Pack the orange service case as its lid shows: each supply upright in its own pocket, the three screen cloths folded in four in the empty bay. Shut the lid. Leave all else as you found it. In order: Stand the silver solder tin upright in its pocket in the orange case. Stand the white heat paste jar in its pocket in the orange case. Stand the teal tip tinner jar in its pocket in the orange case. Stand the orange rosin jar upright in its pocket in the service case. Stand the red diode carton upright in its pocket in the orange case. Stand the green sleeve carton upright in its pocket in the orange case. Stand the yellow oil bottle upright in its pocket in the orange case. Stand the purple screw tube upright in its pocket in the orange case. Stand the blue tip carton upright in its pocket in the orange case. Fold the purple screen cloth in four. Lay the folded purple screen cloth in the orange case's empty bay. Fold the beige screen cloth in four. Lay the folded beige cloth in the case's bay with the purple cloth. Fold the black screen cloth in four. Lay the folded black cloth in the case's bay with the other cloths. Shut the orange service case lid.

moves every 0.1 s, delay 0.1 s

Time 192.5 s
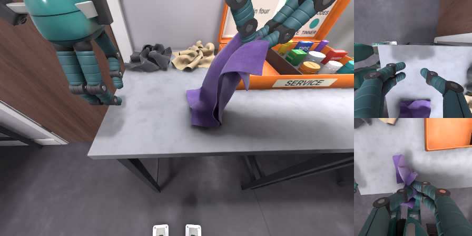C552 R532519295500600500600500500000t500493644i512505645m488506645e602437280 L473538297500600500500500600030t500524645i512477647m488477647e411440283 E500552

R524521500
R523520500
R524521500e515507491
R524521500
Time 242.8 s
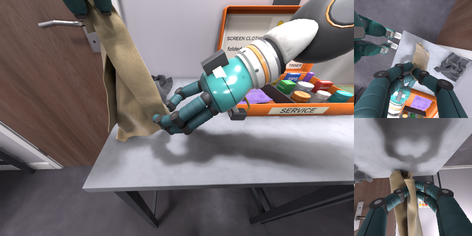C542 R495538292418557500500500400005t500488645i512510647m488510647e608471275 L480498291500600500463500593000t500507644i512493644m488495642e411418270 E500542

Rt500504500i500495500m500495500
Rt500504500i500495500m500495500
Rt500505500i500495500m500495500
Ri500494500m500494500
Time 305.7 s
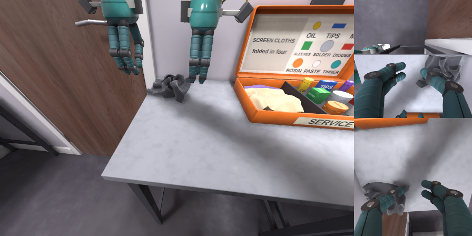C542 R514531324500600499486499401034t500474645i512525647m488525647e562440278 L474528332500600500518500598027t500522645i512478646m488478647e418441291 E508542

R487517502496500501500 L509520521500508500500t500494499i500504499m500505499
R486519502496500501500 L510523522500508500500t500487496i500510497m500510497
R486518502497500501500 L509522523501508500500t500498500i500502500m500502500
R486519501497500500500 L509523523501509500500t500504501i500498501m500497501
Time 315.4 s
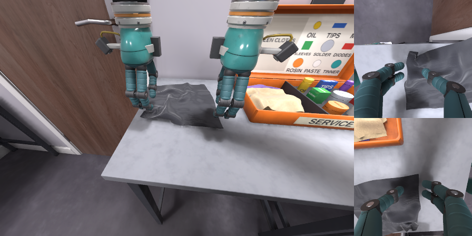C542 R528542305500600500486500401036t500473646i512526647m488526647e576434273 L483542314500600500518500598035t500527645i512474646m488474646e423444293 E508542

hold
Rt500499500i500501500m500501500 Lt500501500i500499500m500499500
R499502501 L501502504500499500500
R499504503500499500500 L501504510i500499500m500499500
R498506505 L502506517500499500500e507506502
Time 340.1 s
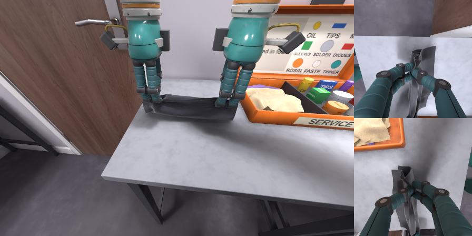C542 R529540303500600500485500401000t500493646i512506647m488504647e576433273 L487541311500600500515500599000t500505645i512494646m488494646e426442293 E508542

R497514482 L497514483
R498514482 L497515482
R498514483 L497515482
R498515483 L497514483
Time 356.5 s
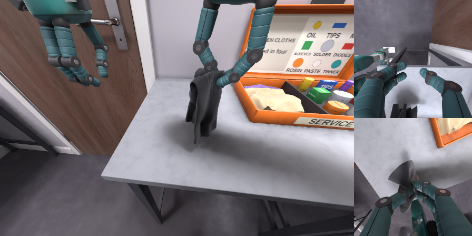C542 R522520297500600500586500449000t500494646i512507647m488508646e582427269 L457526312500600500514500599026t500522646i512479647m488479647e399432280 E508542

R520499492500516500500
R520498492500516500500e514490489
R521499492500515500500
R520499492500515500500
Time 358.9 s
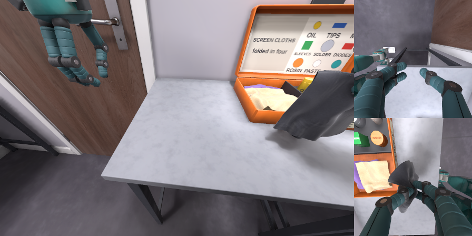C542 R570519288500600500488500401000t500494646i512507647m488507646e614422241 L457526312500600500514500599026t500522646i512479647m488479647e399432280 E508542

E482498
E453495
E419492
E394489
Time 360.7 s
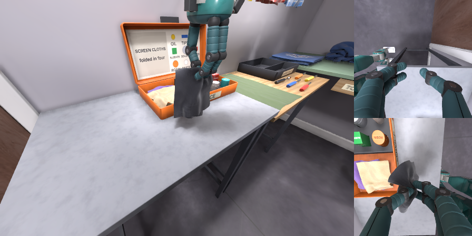C538 R516521324500600500555500417000t500494646i512507647m488507646e579423315 L416526267500600500447500585026t500522646i512479647m488479647e392433205 E468538

R492507512e490504504
R492507512e490506505
R492507513e491506505
R493507513e491507505
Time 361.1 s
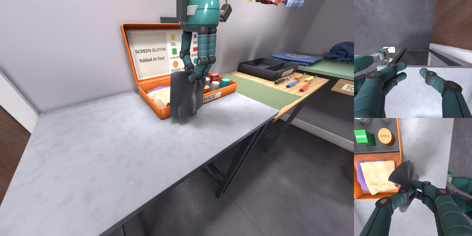C538 R513524330501600500555500417000t500494646i512507647m488507646e575426317 L416527267500600500447500585026t500522646i512479647m488479647e392433205 E468538

R493507512e491505504
R492507512500500501500e490504503
R492508512e490507504
R493508512
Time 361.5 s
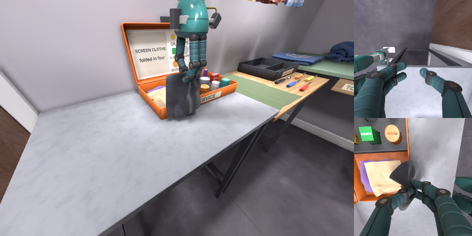C538 R509527335500600500555500417000t500494646i512507647m488507646e571428319 L416526267500600500447500585026t500522646i512479647m488479647e392433205 E468538

R493509512
R493508512
R493507512
R492507512
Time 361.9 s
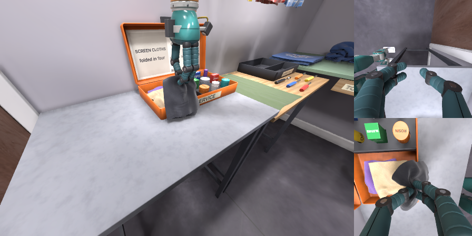C538 R506531340500600500555500417000t500494646i512507647m488507646e567432321 L416526267500600500447500585026t500522646i512479647m488479647e392433205 E468538

R492506512
R492506513
R492505513
R491505513
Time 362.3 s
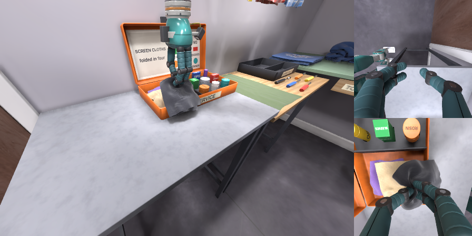C538 R503534346500600500555500417000t500494646i512507647m488507646e562436322 L416526267500600500447500585026t500522646i512479647m488479647e392433205 E468538

R492505513
R492505513
R492505513
R492505512
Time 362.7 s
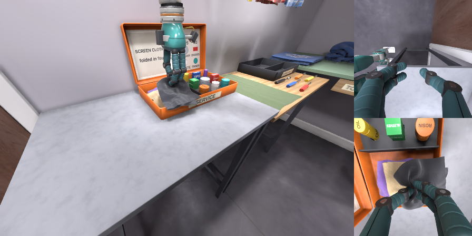C538 R499536351500600500555500417000t500494646i512507647m488507646e558440323 L416526267500600500447500585026t500522646i512479647m488479647e392433205 E468538

R493503510
R495502507
R497501504
hold
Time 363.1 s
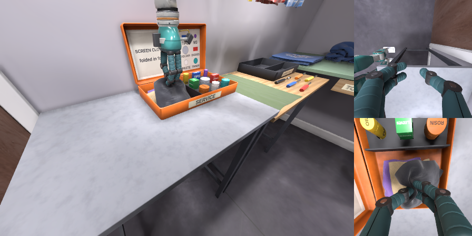C538 R497537355500600500555500417000t500494646i512507647m488507646e555442324 L416526267500600500447500585026t500522646i512479647m488479647e392433205 E468538

hold
hold
hold
R500501502
R499502505
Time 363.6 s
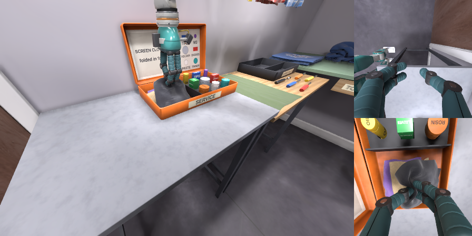C538 R497537355500600500555500417000t500494646i512507647m488507646e555443324 L416526267500600500447500585026t500522646i512479647m488479647e392433205 E468538

R498503507
R497503509
R497503510
R497504510
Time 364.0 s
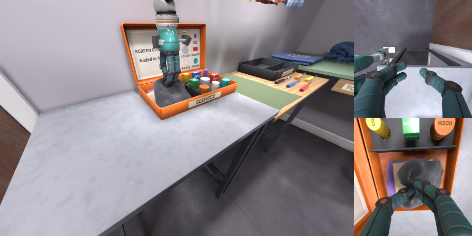C538 R496538358500600500555500417000t500494646i512507647m488507646e553445324 L416526267500600500447500585026t500522646i512479647m488479647e392433205 E468538

R496505509
R496506508
R495506507
R495507506
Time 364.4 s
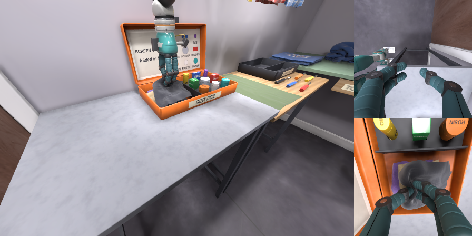C538 R494541362500600500556500417000t500494646i512507647m488507646e550449324 L416526267500600500447500585026t500522646i512479647m488479647e392433205 E468538

R496506504
R497504503
hold
R500501501
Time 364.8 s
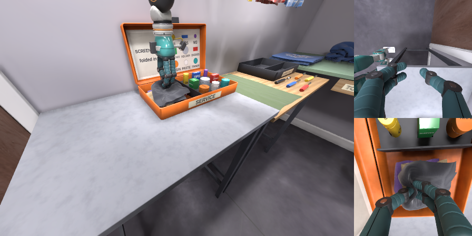C538 R493543363500600500556500417000t500494646i512507647m488507646e548452324 L416526267500600500447500585026t500522646i512479647m488479647e392433205 E468538

hold
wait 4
R498502500
R496504500
R496505500
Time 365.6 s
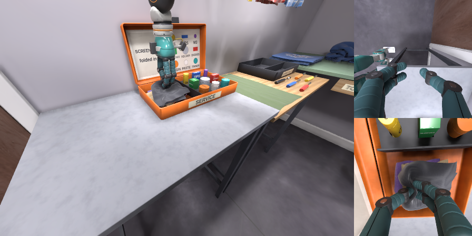C538 R492543363500600500555500417000t500494646i512507647m488507646e547452324 L416526267500600500447500585026t500522646i512479647m488479647e392433205 E468538

R496504500
R497502500
hold
R500500500
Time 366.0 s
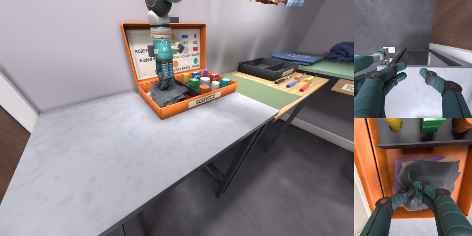C538 R491545363500600500556500417000t500494646i512507647m488507646e546454324 L416526267500600500447500585026t500522646i512479647m488479647e392433205 E468538

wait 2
R500500501t500519489i500485493m500487494
Rt500506495i500496496m500497497
R499500501t500490499i500508499m500508500
Rt500485500i500512500m500512501
R499500501t500484501i500514501m500513501
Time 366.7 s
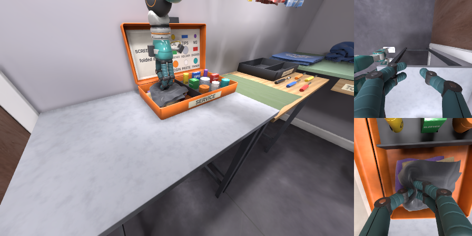C538 R491545364500600500555500417003t500490644i512510645m488511646e545454324 L416526267500600500447500585026t500522646i512479647m488479647e392433205 E468538

Rt500491501i500508501m500508501
R499500501t500497500i500503500m500503500
hold
R499500501t500501500
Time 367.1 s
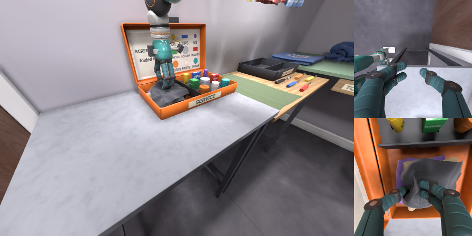C538 R490545364500600500555500417025t500478645i512520646m488520647e545454324 L416526267500600500447500585026t500522646i512479647m488479647e392433205 E468538

hold
hold
hold
R499499502
R499497504
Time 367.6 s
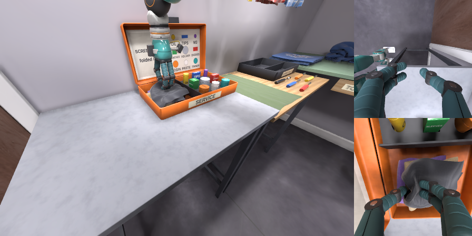C538 R490545365500600500555500417024t500479645i512520646m488520647e544455324 L416526267500600500447500585026t500522646i512479647m488479647e392433205 E468538

R498495505
R497494507
R497493508
R497493508
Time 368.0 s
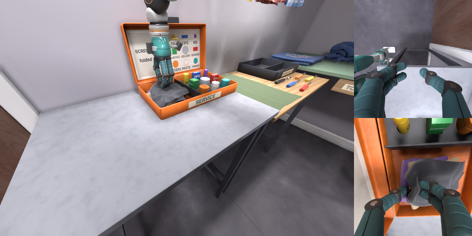C538 R489542367500600500556500417024t500479645i512520646m488520647e543455323 L416526267500600500447500585026t500522646i512479647m488479647e392433205 E468538

R497493507
R497491505
R499486502
R499481498
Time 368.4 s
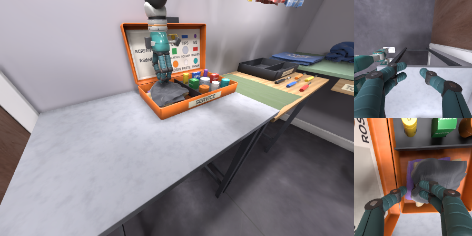C538 R488539370500600500556500417024t500479645i512520646m488520647e541455323 L416526267500600500447500585026t500522646i512479647m488479647e392433205 E468538

R501479493
R501480488
R502481481e511475498
R502483475e513473497
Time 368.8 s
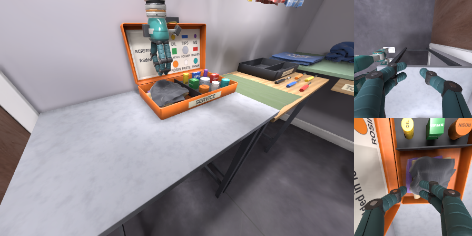C538 R488530366500600500555501417024t500479645i512520646m488520647e545446323 L416526267500600500447500585026t500522646i512479647m488479647e392433205 E468538

R502483472
R503486472
R502487478
R501490484
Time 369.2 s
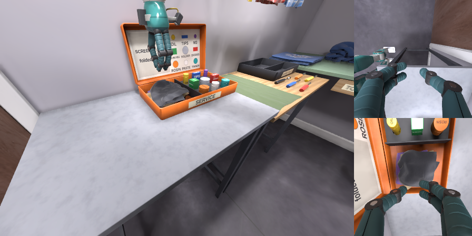C538 R489523354500600501556501417024t500479645i512520646m488520647e551436321 L416526267500600500447500585026t500522646i512479647m488479647e392433205 E468538

R501495492
hold
R500500500
hold
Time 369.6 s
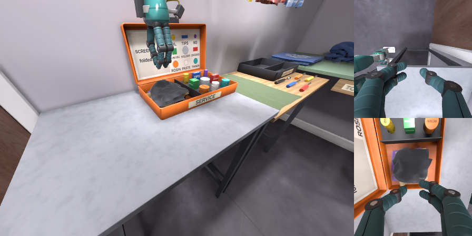C538 R489521351500600500555500417024t500479645i512520646m488520647e552435321 L416526267500600500447500585026t500522646i512479647m488479647e392433205 E468538

R500500500500501500500t500495500i500504500m500504500
R500501501500504500500t500494500i500506500m500506500
R501502502500507500500
R502503503500512500500
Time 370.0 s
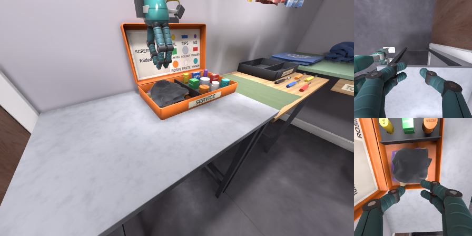C538 R490522352500600500551500414034t500474646i512525646m488525647e552435321 L416526267500600500447500585026t500522646i512479647m488479647e392433205 E468538

R502503504500516500500
R502503504499518500500
R502504504499518500500
R503504505500517500500
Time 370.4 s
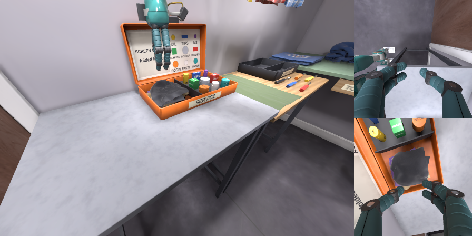C538 R490523353500600500527500404036t500473646i512526646m488526647e551436321 L416526267500600500447500585026t500522646i512479647m488479647e392433205 E468538

R502504505500517500500
R502503504500517500500
R502504504500517500500
R502503505500518500500
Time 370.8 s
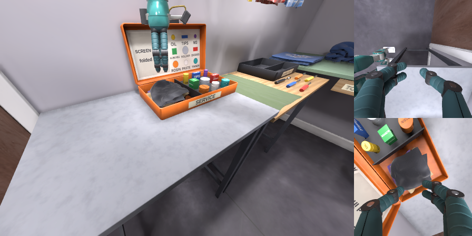C538 R491525355500600500502500400036t500473646i512526646m488526647e551436321 L416526267500600500447500585026t500522646i512479647m488479647e392433205 E468538

R502504504500518500500
R503504504500517500500
R503504504500517500500
R502504504500517500500e496498499
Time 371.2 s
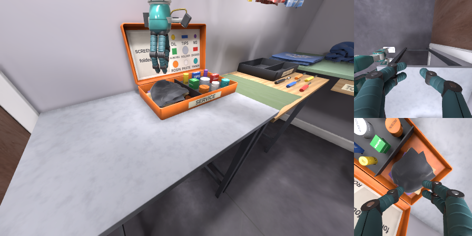C538 R493526357500600500475500403036t500473646i512526646m488526647e550436321 L416526267500600500447500585026t500522646i512479647m488479647e392433205 E468538

R502504504500517500500
R502503505500518500500
R502503505500518500500
R501505504500517500500
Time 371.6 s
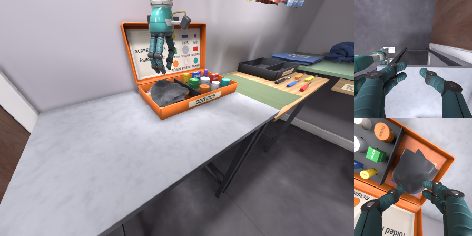C538 R493528359500600500450500413036t500473646i512526646m488526647e548436321 L416526267500600500447500585026t500522646i512479647m488479647e392433205 E468538

R501506504500517500500
R501509507500518500500e501511503
R501513509500518500500
R500516509500517500500
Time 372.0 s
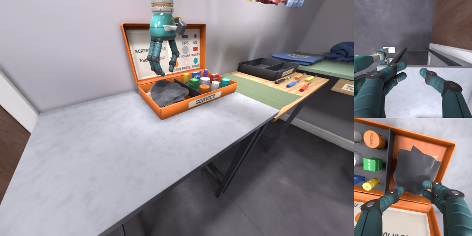C538 R494532362500600500429500429036t500473646i512526646m488526647e548440322 L416526267500600500447500585026t500522646i512479647m488479647e392433205 E468538

R499515508500516500500
R499514507500512500500
R499512505500508501500
R499511503
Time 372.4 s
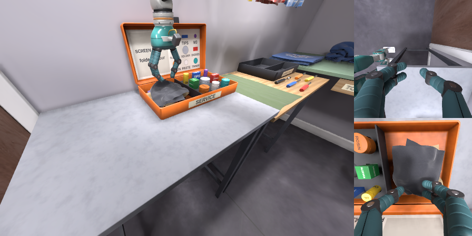C538 R493538365500600499417500444036t500473646i512526646m488526647e545445322 L416526267500600500447500585026t500522646i512479647m488479647e392433205 E468538

R499509502501501500500
R499508502
R499508501
R499508501
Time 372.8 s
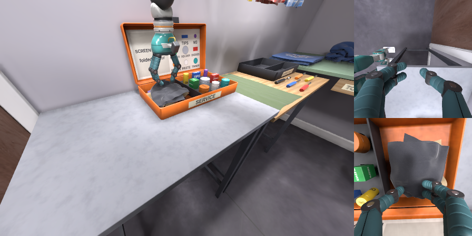C538 R493542366500600500417500445036t500473646i512526646m488526647e543448323 L416526267500600500447500585026t500522646i512479647m488479647e392433205 E468538

R499508501
R499509501
R499509501
R500507501
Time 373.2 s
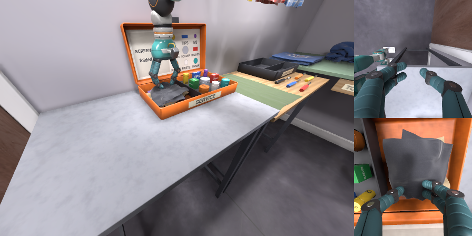C538 R493545366500600500417500445036t500473646i512526646m488526647e542451323 L416526267500600500447500585026t500522646i512479647m488479647e392433205 E468538

R500505501
hold
hold
hold
